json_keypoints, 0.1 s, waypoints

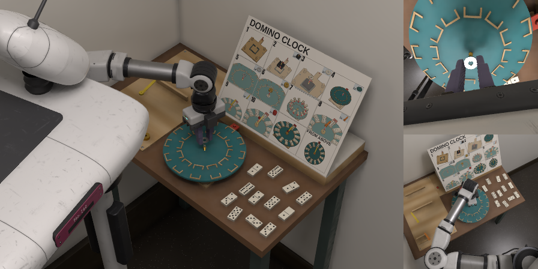R 650 -87 77, 0 0 -100, 87 -50 0, 21. Base. Camera -527 -735 1422, 62 35 -70, 47 -88 -2
{"arm": {"points": [650.2, -87.2, 196.7, 632.3, -76.7, 76.7, 668.2, -97.3, 76.6]}, "base": [0.0, 0.0, 0.000]}

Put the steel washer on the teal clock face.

{"arm": {"points": [649.7, -87.1, 188.5, 641.1, -82.0, 68.5, 658.4, -91.9, 68.5]}, "base": [-0.6, -0.2, 0.000]}
